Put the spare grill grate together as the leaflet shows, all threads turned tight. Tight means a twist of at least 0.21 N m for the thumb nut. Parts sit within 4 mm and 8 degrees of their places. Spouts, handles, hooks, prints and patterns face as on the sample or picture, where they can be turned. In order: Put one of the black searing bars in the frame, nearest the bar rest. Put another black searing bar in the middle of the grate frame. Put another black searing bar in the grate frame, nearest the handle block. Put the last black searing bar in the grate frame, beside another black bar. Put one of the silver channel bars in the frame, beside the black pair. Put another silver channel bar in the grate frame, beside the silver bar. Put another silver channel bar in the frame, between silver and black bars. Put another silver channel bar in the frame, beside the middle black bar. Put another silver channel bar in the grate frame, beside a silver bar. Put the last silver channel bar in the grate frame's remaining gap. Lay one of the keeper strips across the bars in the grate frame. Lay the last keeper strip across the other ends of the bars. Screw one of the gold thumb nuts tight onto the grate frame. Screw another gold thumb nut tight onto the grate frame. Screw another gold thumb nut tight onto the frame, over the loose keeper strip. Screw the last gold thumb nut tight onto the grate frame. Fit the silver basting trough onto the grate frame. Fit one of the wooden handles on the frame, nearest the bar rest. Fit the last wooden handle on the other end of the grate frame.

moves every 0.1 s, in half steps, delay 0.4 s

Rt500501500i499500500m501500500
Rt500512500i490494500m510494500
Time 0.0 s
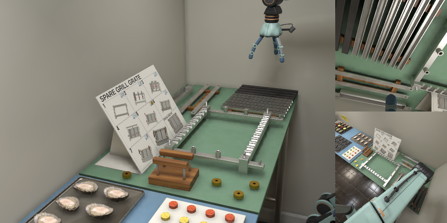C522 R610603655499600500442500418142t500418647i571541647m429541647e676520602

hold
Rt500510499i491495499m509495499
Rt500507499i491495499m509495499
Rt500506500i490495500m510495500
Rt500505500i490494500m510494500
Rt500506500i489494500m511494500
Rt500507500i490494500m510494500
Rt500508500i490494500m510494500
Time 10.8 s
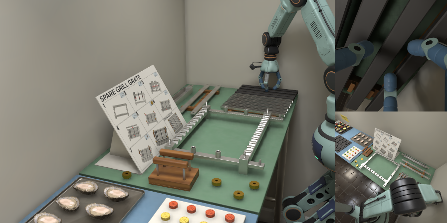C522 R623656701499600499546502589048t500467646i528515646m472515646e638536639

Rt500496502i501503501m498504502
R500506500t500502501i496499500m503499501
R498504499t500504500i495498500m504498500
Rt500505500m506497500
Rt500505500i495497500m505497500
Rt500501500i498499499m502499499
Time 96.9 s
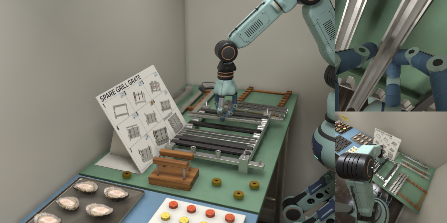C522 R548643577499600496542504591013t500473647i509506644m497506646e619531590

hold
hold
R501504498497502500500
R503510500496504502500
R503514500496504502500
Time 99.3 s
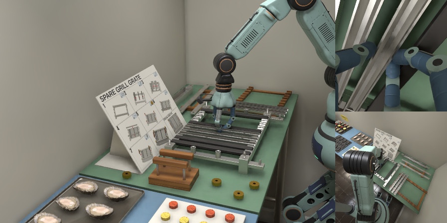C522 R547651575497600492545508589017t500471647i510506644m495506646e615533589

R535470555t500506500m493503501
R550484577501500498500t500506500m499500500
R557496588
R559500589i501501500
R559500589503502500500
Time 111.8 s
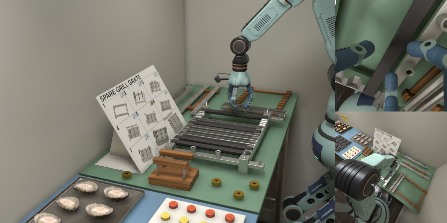C522 R571643615497600492547509588045t500469647i526515646m473516647e635523599

R559502582
R550510572
R540518559504500498500
R526524537
R514524517
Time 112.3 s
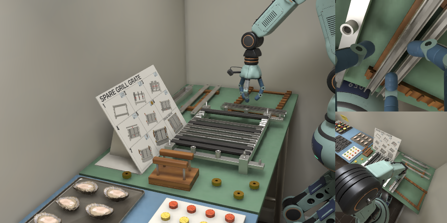C522 R588643637497600494547507588046t500469647i527515646m473516647e640522602

R505516507
hold
hold
hold
R498516499t500502499i498499499m502498499
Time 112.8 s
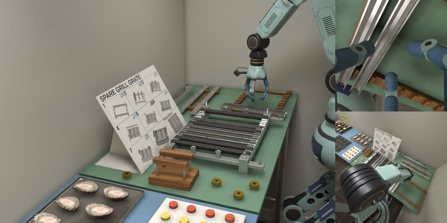C522 R594648647498600495547505588046t500469647i527515646m473516647e637523607

R496530499t500507498i492496498m509495497
R494532498t500503499i497499499m503498499
R497526497t500507498i492495497m508495497
R500520497t500500501i499499501m500500501
R500512500t500504499i495497499m505497499
R500506500t500496502i505503503m495503503
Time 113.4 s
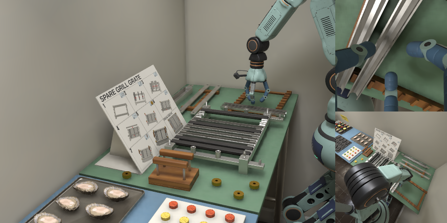C522 R593653646498600495547505588036t500473645i523513645m478513645e634525609

R500502503i505503502
R502500504t500495502m495503502
R503500505
R504500508t500498500
R504500508t500499500
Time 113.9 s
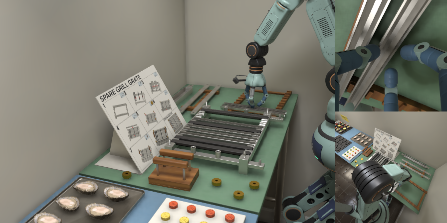C522 R593656646498600496547505588033t500475646i521512646m479512646e632526611

R503502505
R502502501500498500500
Rt500502500
hold
Rt500502500
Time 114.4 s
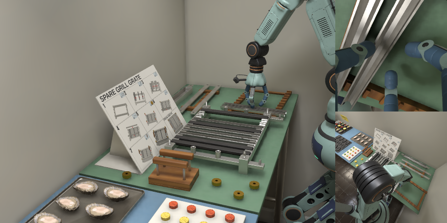C522 R594656648498600495547505588041t500470647i524514647m476514647e632526611

R497502497t500503499
R497502495
R496502492
R497502495
hold
R500502500t500499500
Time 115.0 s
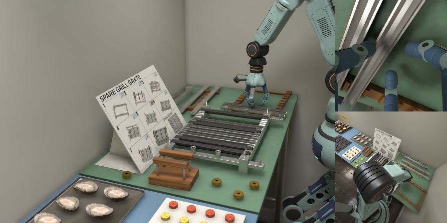C522 R594656647498600495546505589040t500472647i524514647m476514647e632526611

R502502501
R502500504
R503500505
R505500507
hold
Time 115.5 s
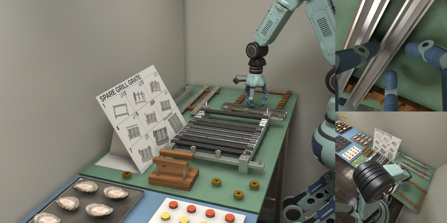C522 R593657646498600495546505589040t500472646i524514647m476514647e632526611

R500500503
hold
Rt500501501
hold
R500500497
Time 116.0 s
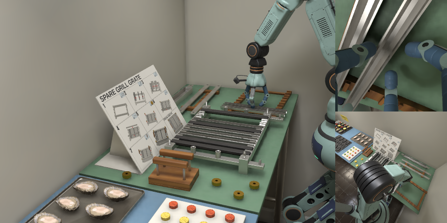C522 R594657648498600495546505589040t500471646i524514647m476514647e632526612

R498500496t500501500
R498502496
R497502497t500500499
R498504499
R500506500
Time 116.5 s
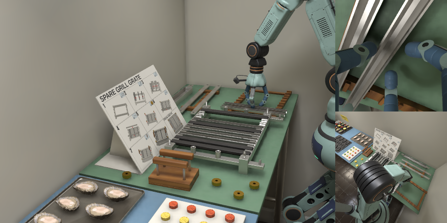C522 R594657647498600495546505589040t500472647i524514647m476514647e632526611

R500508500
R500508500
R500506500
hold
hold
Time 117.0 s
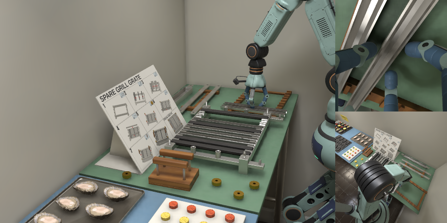C522 R593658647498600495546505589040t500472646i524514647m476514647e631527612

hold
R500500500500502500500t500504501i496498500m505497500
hold
Rt500505500i495497500m505497500
Rt500500499i496497500m505497500
Ri496497500m505497500
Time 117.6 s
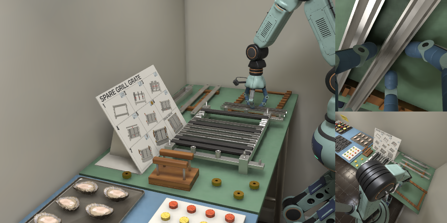C522 R593659647498600495546505588038t500473647i523514647m477514647e631527612

Ri495497500m506497500
Ri495497500m506496499
Ri499499500m506496499
Rt500501500m506496499
Rt500501500m505496499
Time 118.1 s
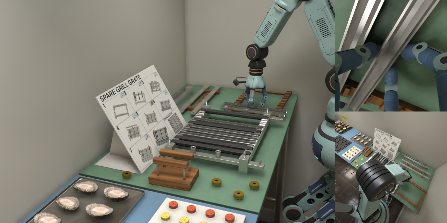C522 R593659647498600495547505588027t500474647i517510647m484510647e631527612

Rm505496499
Rm506495499
hold
Rm506495499
Rt500506498i493496497m507494495
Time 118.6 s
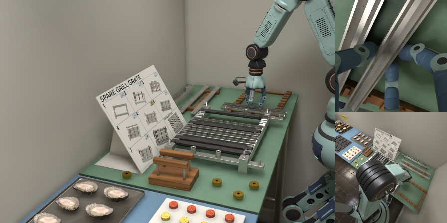C522 R593659647498600495547505588023t500472647i516509647m489508648e631527612

Rt500512496i487493494m512491491
Rt500516494i483491490m516488487
R500498500i489493493m513489490
R500488500t500516494m512488491
R500476500i490493493m511488491
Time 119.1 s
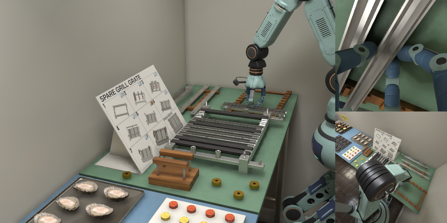C522 R593659647498600495547505588016t500473647i511507645m496506646e631527612

R500466500
R500456500
R498438499
R494426492500498500500
R476432470
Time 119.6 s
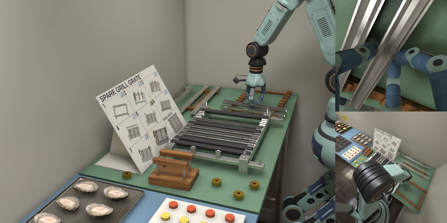C522 R593655647498600495547505588013t500473647i508506644m497506645e633526610

R456448443500498500500
R441472426m510487492
R438490421498496499500
R437498420
R437500420499498502500
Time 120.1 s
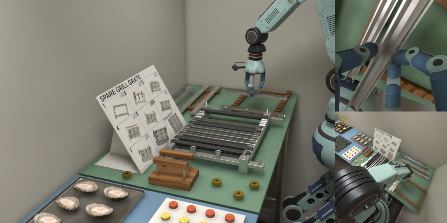C522 R589638640497600496546505589013t500473647i508506644m497506645e642521601

R438500418499498502500
R436502417499496502500
R441506423
R445510429497496500500
R456524443t500516493i490493494m509487492
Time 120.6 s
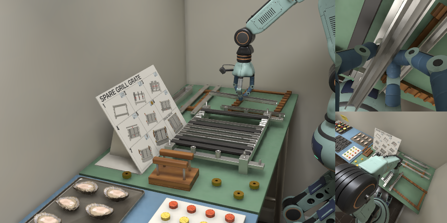C522 R572637618498600496543504590013t500473647i508506644m496506646e638522598

R468538461
R482540478
R492532491
R500516500
hold
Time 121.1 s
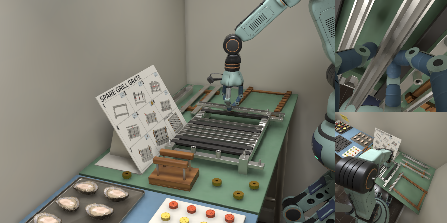C522 R559642601499600495541505591013t500473647i508506644m496506646e627526597

Rm508486492
hold
hold
R501504498497502500500
R500510497494504498500
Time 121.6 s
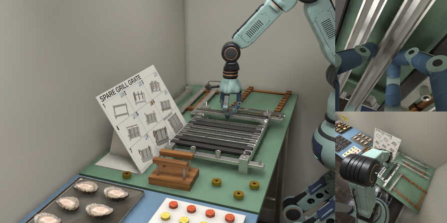C522 R558647600498600495541505591013t500473647i508506644m496506646e624528597

R500512500494504498500
R500512500494502498500
R501512498i490492493m507486492
R500512500
R500512500
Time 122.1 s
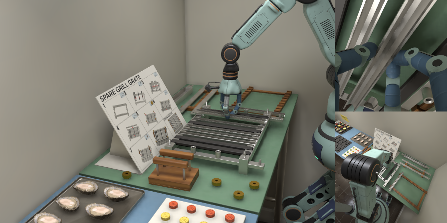C522 R558649600499600492543508590013t500473647i508506644m496506646e623529597

R500510500t500516494i491493494m514489490
R500506500
hold
hold
hold
